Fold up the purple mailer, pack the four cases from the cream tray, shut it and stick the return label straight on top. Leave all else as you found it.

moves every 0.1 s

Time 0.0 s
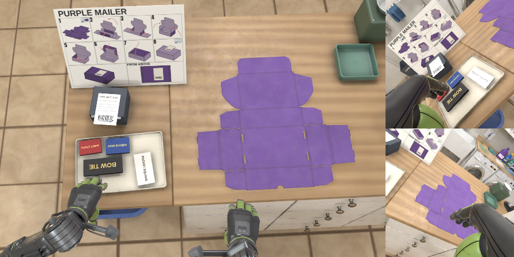C568 R524775290500600501514499599096t515488623i521606624m504606625r487607622l472604602e562783235 L434790309500600500487500401096t515512623i521394624m504394625r487393622l472396602e379794270

R500499499 L500499499
R500498499 L500498499
R500494499e500495500 L500494499e500495500
R499489499e500490500 L500489499e500490500
R499484498e501485500 L500484499e499485500
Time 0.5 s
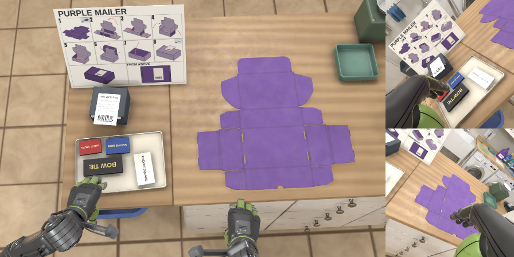C568 R524773290500600501514499599096t515488623i521606624m504606625r487607622l472604602e562781235 L434787309500600500487500401096t515512623i521394624m504394625r487393622l472396602e379791269

R500480498e500481500 L499480499e500481500
R500475499e499478500 L499475498e501478500
R500472499e497475500 L500472498e503475499
R499475499e498477500 L500475499e502477500
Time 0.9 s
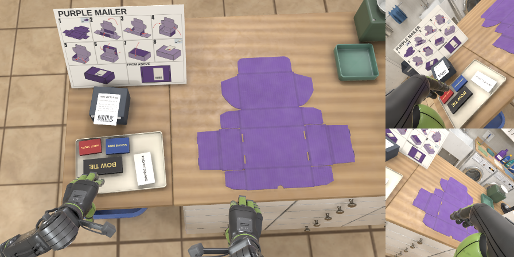C568 R524763290500600501514499599096t515488623i521606624m504606625r487607622l472604602e561771235 L434777309500600500487500401096t515512623i521394624m504394625r487393622l472396602e379782269

R500479499e500480500 L499479499e500480500
R500479499e500480500 L499479499e500480500
R500478499e500480500 L500478499e500479500
R499477498e499479501 L500478499e500479500
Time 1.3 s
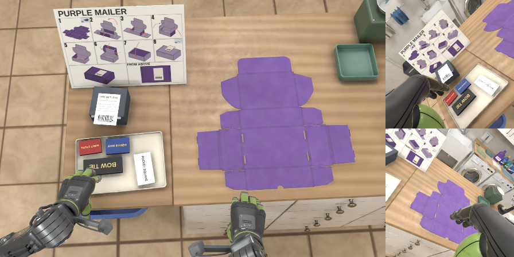C568 R524754290500600501514499599096t515488623i521606624m504606625r487607622l472604602e561762235 L434768309500600500487500401096t515512623i521394624m504394625r487393622l472396602e380773269

R499479498e500480501 L500479499e500480500
R499480499e501481500 L499480499e499481501
R500479499e501480500 L499479499e500480501
R500478499e500479500 L500478499e500479500
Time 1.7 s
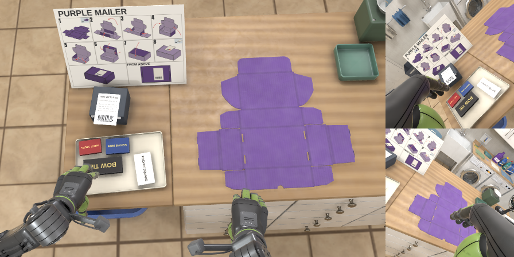C568 R524745290500600501514499599096t515488623i521606624m504606625r487607622l472604602e561753235 L434759310500600500487500401096t515512623i521394624m504394625r487393622l472396602e379764269

R500479499e500480500 L500478498e500479500
R500479498e500480500 L500478498e500480500
R500478498e500479500 L500478498e500480500
R499477498e500479500 L500478499e500480500
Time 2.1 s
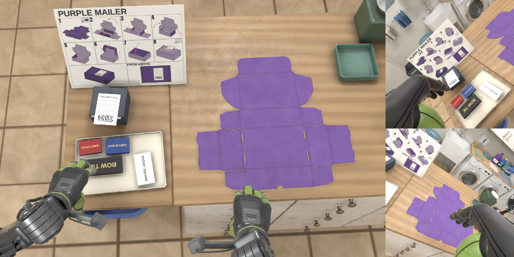C568 R524736290500600501514499599096t515488623i521606624m504606625r487607622l472604602e561744235 L434750309500600500487500401096t515512623i521394624m504394625r487393622l472396602e379755269

R499478499e500480501 L499479499e500480501
R499479499e500480501 L499479499e500480501
R500478499e500479500 L499478499e500479500
R500477499e500479500 L500477498e500479500
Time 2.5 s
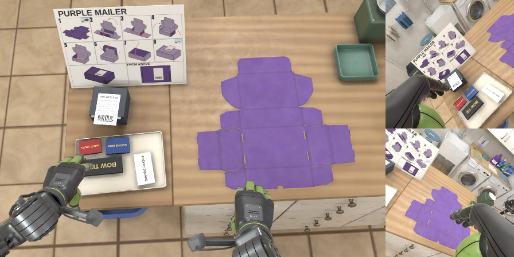C568 R524727290500600500514499599096t515488623i521606624m504606625r487607622l472604602e561735235 L434741310500600500487500401096t515512623i521394624m504394625r487393622l472396602e379746269

R500477498e500479501 L500477498e500479500
R499480498e501480501 L500480498e499480501
R499484499e504483501 L500484499e497483501
R500489499e503488501 L500489499e498488501
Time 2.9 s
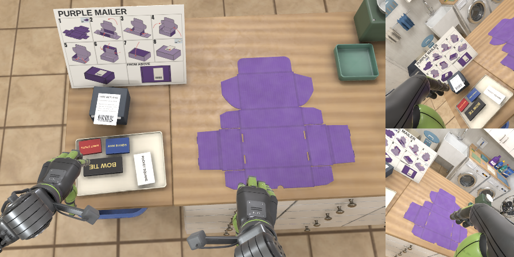C568 R524718290500600501514499599096t515488623i521606624m504606625r487607622l472604602e562726235 L434733309500600500487500401096t515512623i521394624m504394625r487393622l472396602e379737269

R500494498 L500494499
R500498498
hold
hold
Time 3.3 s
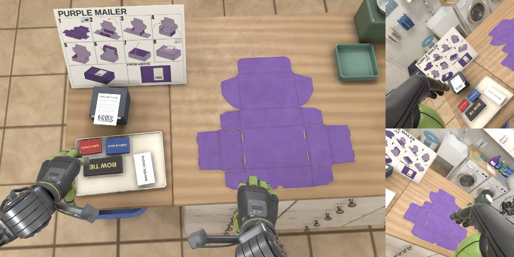C568 R524717290500600501514499599096t515488623i521606624m504606625r487607622l472604602e562725235 L434732310500600500487500401096t515512623i521394624m504394625r487393622l472396602e379736270

hold
L499498499
B501498501
B504492502
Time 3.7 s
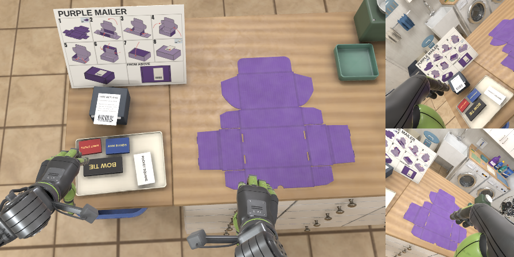C568 R524717290500600501514499599096t515488623i521606624m504606625r487607622l472604602e562725235 L434732310500600500487500401096t515512623i521394624m504394625r487393622l472396602e379736269

B508484504
B512475506
B515467508
B519460509
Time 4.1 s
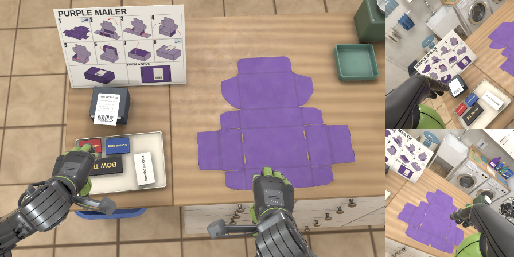C568 R534717296500600501512499599096t515488623i521606624m504606625r487607622l472604602e572725240 L444732313500600500489500401096t515512623i521394624m504394625r487393622l472396602e388736272

B522455510
B525450512
B527445514
B529442514
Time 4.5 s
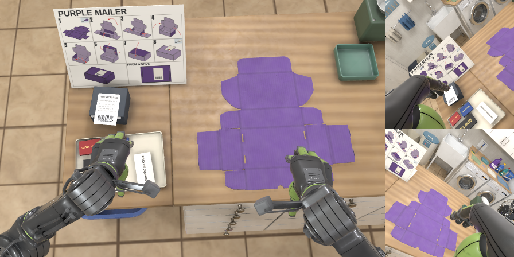C568 R554717306500600501508499600096t515488623i521606624m504606625r487607622l472604602e592725252 L462732320500600500493500400096t515512623i521394624m504394625r487393622l472396602e407736276

B530439514
B530438515
B530438515
B530439515
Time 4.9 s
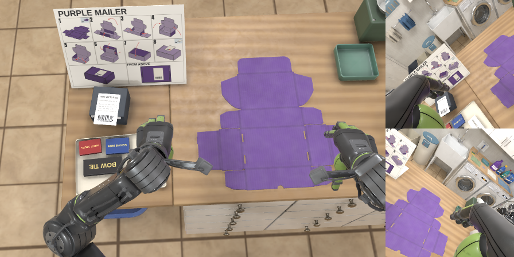C568 R577717320500600501504499600096t515488623i521606624m504606625r487607622l472604602e617725267 L486731330500600500497500400096t515512623i521394624m504394625r487393622l472396602e431736284

B529441514
B527444514
B525448513
B522454511
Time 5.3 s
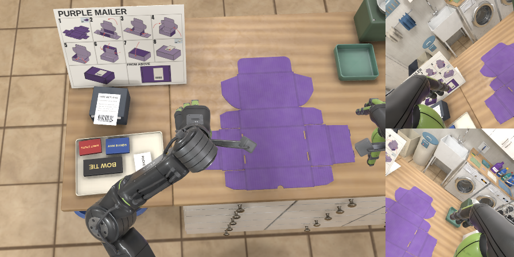C568 R597717333500600501500499600096t515488623i521606624m504606625r487607622l472604602e640725282 L505731340499600500502500400096t515512623i521394624m504394625r487393622l472396602e453736291

B519460509
B516466508
B513474507
B509482505
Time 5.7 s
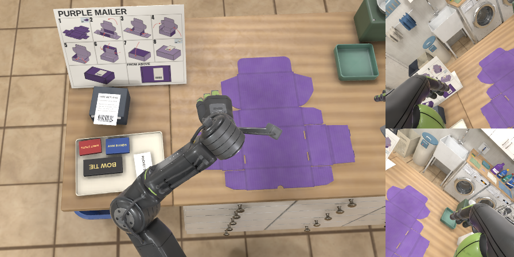C568 R608717341500600501497499600096t515488623i521606624m504606625r487607622l472604602e653725292 L516731345499600500504500400096t515512623i521394624m504394625r487393622l472396602e466736296

B505490502
hold
hold
hold
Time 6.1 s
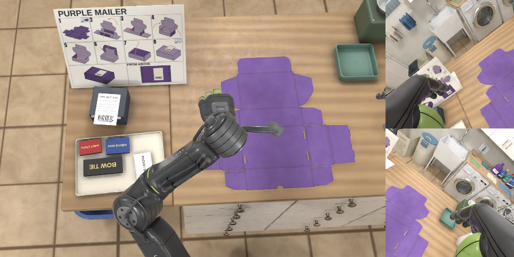C568 R608717341500600501497499600096t515488623i521606624m504606625r487607622l472604602e655725293 L516731345500600500504500400096t515512623i521394624m504394625r487393622l472396602e468736297

hold
hold
R502500500
Lt514491502i501494498m500497500
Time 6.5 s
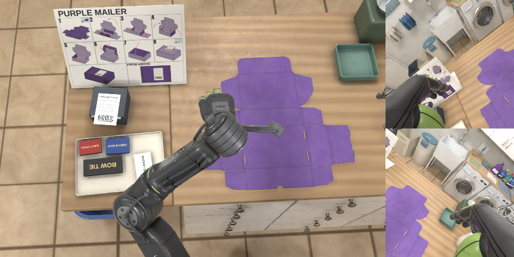C568 R609717342500600501497499600096t515488623i521606624m504606625r487607622l472604602e655725293 L517731346500600500504500400096t515512623i521394624m504394625r487393622l472396602e469736297

Lt545465498i502482491m500486497r499494498l499499499
Lt560434481i504473484m500477494r498484493l497496498
Lt543413461i505469477m500465485r496469482l493489492
Lt504416453i503480483m500470483r496475485l489481483
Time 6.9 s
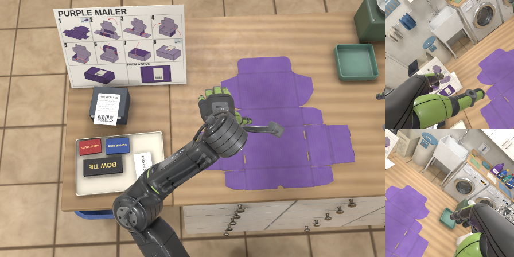C568 R608717341500600501497499600096t515488623i521606624m504606625r487607622l472604602e655725293 L516731346500600500504500400059t580438599i526365606m504363616r485370611l467390598e469736297

Lt481444466i502489489r497479484l491487487
Lt480474485i501496496m501491492r499491492
Lt488494499i501499499m501503502l498498497
Lt494506509i502511509m500546521r501522515l500504503
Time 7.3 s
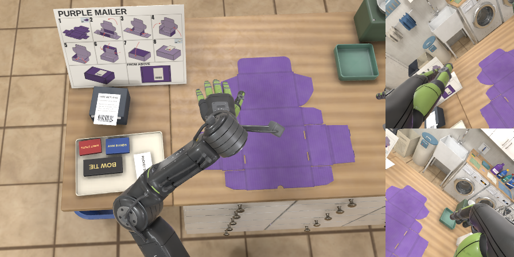C568 R609717341500600501497499600096t515488623i521606624m504606625r487607622l472604602e655725293 L516731346500600500504500400027t558399576i527360602m505353608r483357600l461382591e469736297

Lt489513515i503515513m500596504r504575517l505539515
Lt482519516i502521515m501601459r507603480l514574496
Lt480515510i501515509m502563439r506580445l516574463
Lt484511506i500512507l506543452
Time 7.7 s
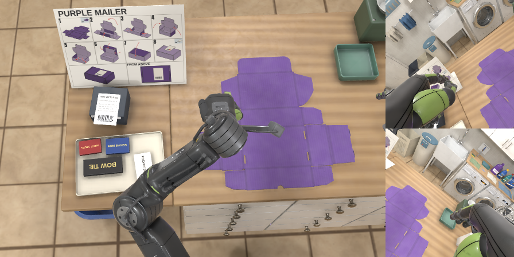C568 R609717341500600501497499600096t515488623i521606624m504606625r487607622l472604602e655725293 L516731346500600500504500400000t538417594i529383618m506460573r490463576l473462578e468736297

Lt492504501i500509504l505510467
Lt496503501m500500495l504499490
Lt500502500i500503501r500499496l502499495
Rt515509502i501506498m500502500 Lt500502500i500501500l501499496
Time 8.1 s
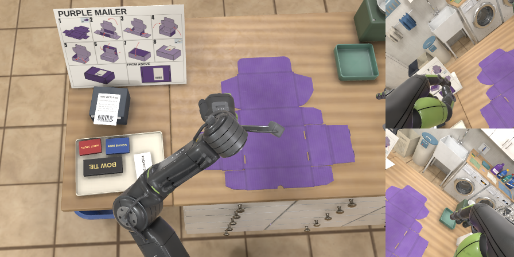C568 R609717341500600501497499600096t515488623i521606624m504606625r487607622l472604602e655725293 L516731346500600500504500400000t533421595i529389621m506460564r490463560l478463557e468736297

Rt545536498i502518491m500514497r499507498l499501499 Ll500499497
Rt560566481i504527484m500523494r498516493l497504498 Lr500500499
Rt543587461i505531477m500535485r496531482l493511492
Rt503584453i503520483m501530483r496525484l489519483
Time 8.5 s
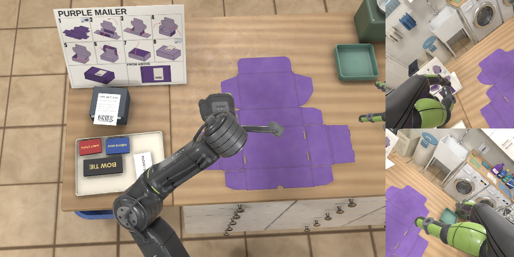C568 R609717341500600501497499600059t581562598i526635606m504637616r485630611l467610598e655725293 L516731346500600500504500400000t533422594i529390621m506460564r490462559l478462555e469736297

Rt480556467i502511489r497521484l492513487
Rt480525486m500510491r499509492
Rt490506500i501501499m500498502l498502497
Rt494494509i502490509m500454521r501478515l499495503
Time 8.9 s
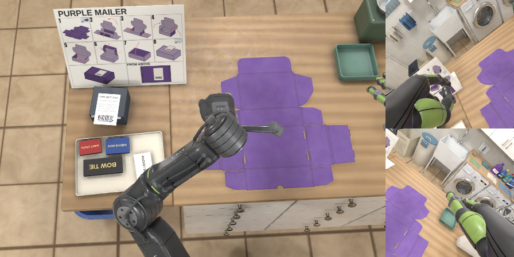C568 R608717341500600501497499600028t559601577i527639603m504648608r483643600l462618591e655725293 L516731346500600500504500400000t533422594i529390621m506460564r490462559l478462555e469736297

Rt489487515i503483513m501404504r504425517l504461515
Rt481481516i502479514m501399459r507397481l513426496
Rt478485510i501481510m500437439r506420445l516427462
Rt484489506l507458449
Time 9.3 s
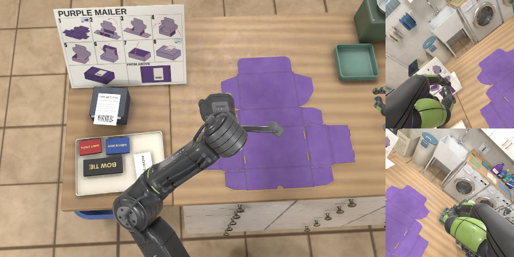C568 R609717341500600501497499600000t537583594i529614620m505540573r490537576l473538577e655725293 L516731346500600500504500400000t533422594i529390621m506460564r490462559l478462555e469736297

Rt492497499i500494502l505490465
Rt498497501m500500495l503501488
Rt500498500r500501496l501501497
R499499499t500497501
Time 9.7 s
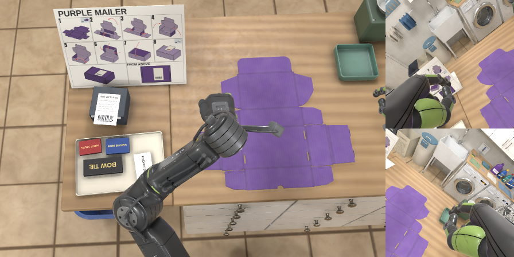C568 R609717341500600501497499600000t533579595i529610621m505540564r490537560l478537555e655725293 L516731346500600500504500400000t533422594i529390621m506460564r490462559l478462555e469736297

R496500500500499503500
R492501500500498506500
R488503501500497509500
R483503501499497512500e504506502
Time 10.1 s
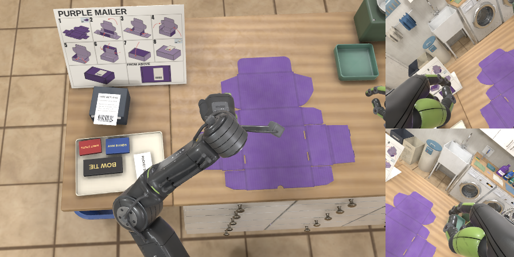C568 R604718342490599500494499600000t533578595i529610621m505540564r490538559l478538555e656727295 L516731346500600500504500400000t533422594i529390621m506460564r490462559l478462555e469736297

R479503501498496516500e505507502
R475501499497496520500e506511504
R472500497495496524500e506514505
R470497495493495527500e508515504
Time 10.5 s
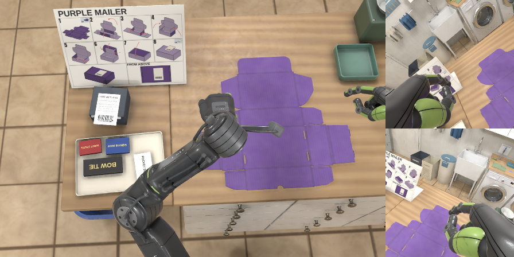C568 R592719342460592493488502599000t533578595i529610621m505540564r490538559l478538555e658731296 L516732346500600500504500400000t533422594i529390621m506460564r490462559l478462555e468736297

R469493492491495530500e508517505
R470486489487496534500e509518505
R472480487483496537500e510520504
R477474485480496539500e511521503
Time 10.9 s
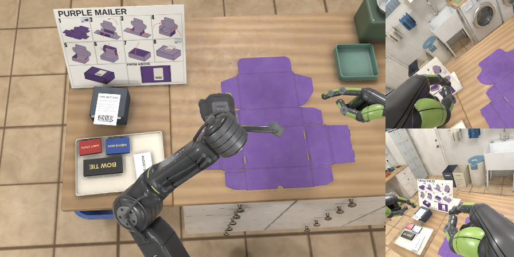C568 R578711337422558474477513597000t533578595i529610621m505540564r490538559l478538555e662738297 L516731346500600500504500400000t533422594i529390621m506460564r490462559l478462555e468736297

R484467485476496541500e511523502
R493461486471496542500e511525502
R504456490467495543500e511525501
R507460497464493542500e509525502
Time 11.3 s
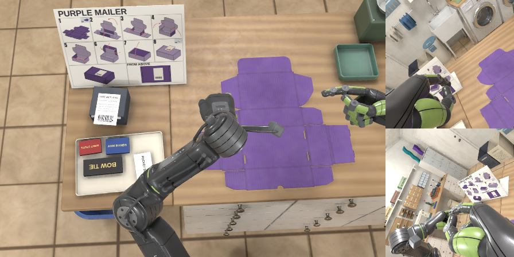C568 R575692332410487458456532584000t533578595i529610621m505540564r490538559l478538555e667747298 L516731346500600500504500400000t533422594i529390621m506460564r490462559l478462555e469736297

R503472508461491539500e504523504
R501482520458491536500e500525507
R504492532455492534500e498527508
R509501542453492534500e498524506
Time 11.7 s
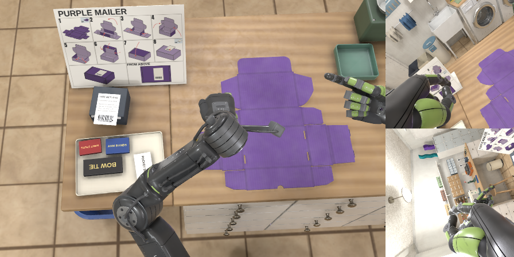C568 R578683342440423478426543551000t533578595i529610621m505540564r490538559l478538555e668757300 L516731346500600500504500400000t533422594i529390621m506460564r490462559l478462555e468735297

R513514551450494533500
R515528557448495531500
R515544560447496529500
R513561559446498528500
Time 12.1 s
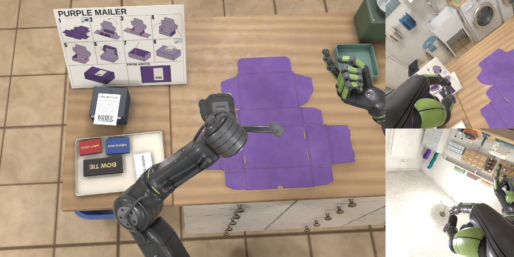C568 R587696370480412543405528515000t533578595i529610621m505540564r490538559l478538555e667768301 L516731346500600500504500400000t533422594i529390621m506460564r490462559l478462555e469736297

R513576556445500526500e499525500
R525591559441502529500e500525498
R538604557438504534500
R543614546438507537500
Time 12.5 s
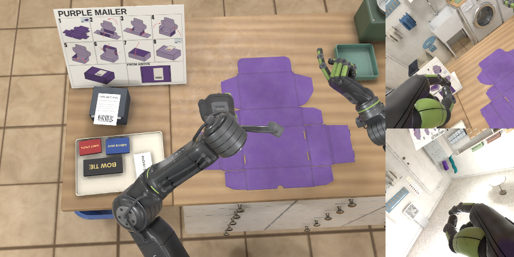C568 R601740398511477597401488509000t533578595i529610621m505540564r490538559l478538555e668779300 L516731346500600500504500400000t533422594i529390621m506460564r490462559l478462555e468735297

R538615528441509536500
R531612510445511534500
R524606495449512531500
R524592485454515527500
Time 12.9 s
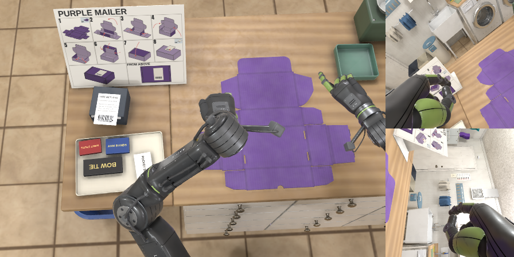C568 R614791401515560579420461545000t533578595i529610621m505540564r490538559l478538555e670790295 L516731346500600500504500400000t533422594i529390621m506460564r490462559l478462555e468736297

R528577480459518523500 L499499498
R528563477465518519500
R525553475469517516500
R520544474473515514500e502511493
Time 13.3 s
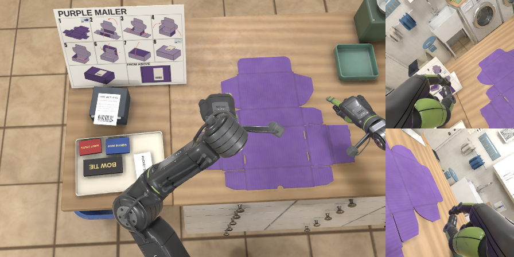C568 R625820390506593535446474580000t533578595i529610621m505540564r490538559l478538555e672795290 L516731346500600500504500400000t533422594i529390621m506460564r490462559l478462555e468736297

R515535476477513511500
R511526479482511508500
R508517484487509506500
R505511489491506504500
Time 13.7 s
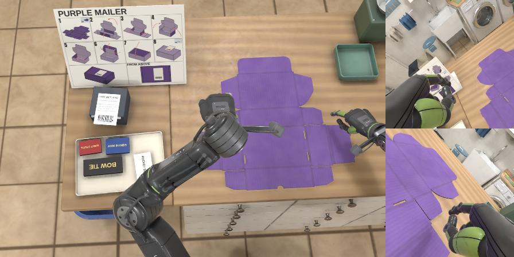C568 R629831382497599511461489591000t533578595i529610621m505540564r490538559l478538555e674798287 L516731346500600500504500400000t533422594i529390621m506460564r490462559l478462555e468736297

R502506493495503501500
R500501497498501500500
hold
hold
hold
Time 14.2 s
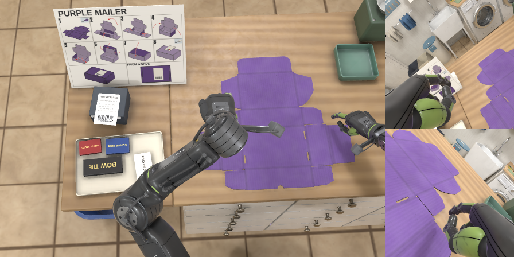C568 R630832381497600508463491592000t533578595i529610621m505540564r490538559l478538555e674798287 L516731346500600500504500400000t533422594i529390621m506460564r490462559l478462555e468736297

hold
R498498498
R498497498
hold
hold
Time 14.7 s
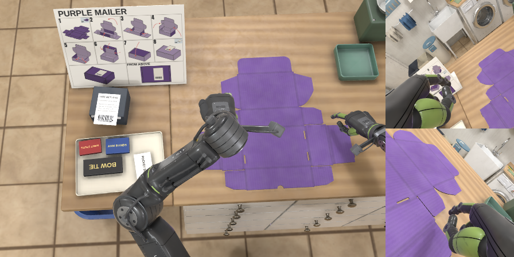C568 R629832381497600508463491592000t533578595i529610621m505540564r490538559l478538555e674798287 L516731346500600500504500400000t533422594i529390621m506460564r490462559l478462555e468736297

hold
L496519504501502500500e487507495
L493538510501504500500e474513488
L491548513501505499500e471516485
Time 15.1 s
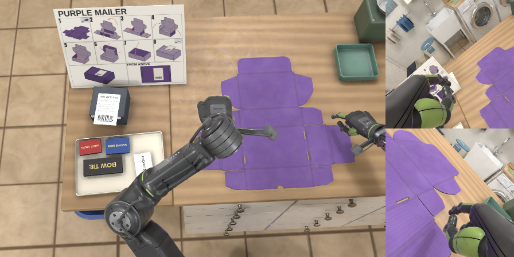C568 R629832381497600508463491592000t533578595i529610621m505540564r490538559l478538555e674798287 L515742349499600501500501400000t533422594i529390621m506460564r490462559l478462555e463738295

L491547513501505499500e476521490
L492547513501505499500e481527495
L493547513502506500500e484529497
L493547513502506500500e486532498
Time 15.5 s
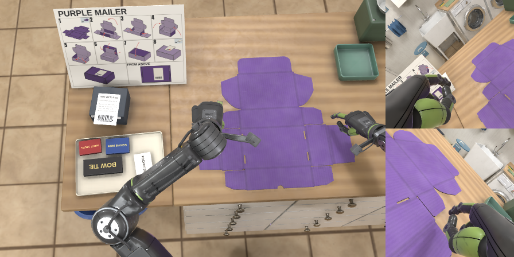C568 R629832381497600508463491592000t533578595i529610621m505540564r490538559l478538555e674798287 L512763355500600503492503400000t533422594i529390621m506460564r490462559l478462555e454748291

L492546513502505499500e488532498
L492546513502505499500
L492546512501505500500
L493546512501505500500
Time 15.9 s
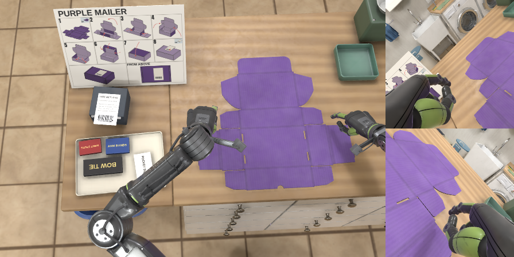C568 R629832381497600508463491592000t533578595i529610621m505540564r490538559l478538555e674798287 L509783362501600504484504401000t533422594i529390621m506460564r490462559l478462555e449761290

L493546513502505499500
L493546513502505499500
L492546513502505500500e496519495
L493546513502505500500
